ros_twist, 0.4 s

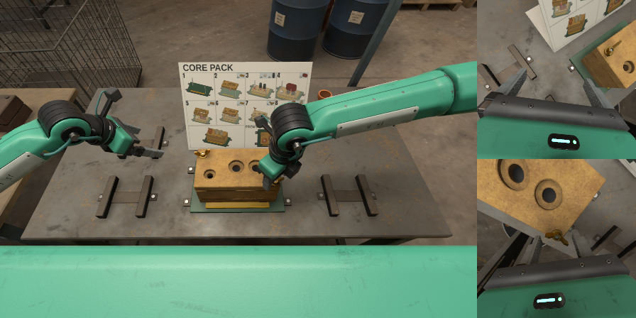R 399 -99 151, 0 0 -100, 67 -74 0, 58. L 506 264 174, 41 -40 -82, -70 -72 0, 110. Base. Head 0 57. Camera 125 1 673, 54 0 -84, 0 -100 0

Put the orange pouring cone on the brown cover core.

right_twist: {linear: {x: 0.060, y: -0.076, z: 0.097}, angular: {x: 0.06, y: -0.08, z: -0.15}}
right_gripper: {position: 0.063}
left_twist: {linear: {x: 0.000, y: 0.002, z: -0.001}, angular: {x: 0.00, y: 0.00, z: 0.00}}
left_gripper: {position: 0.110}
cmd_vel: {linear: {x: 0.000, y: 0.000}, angular: {z: 0.000}}
head: {pan: 0.00, tilt: 0.00}
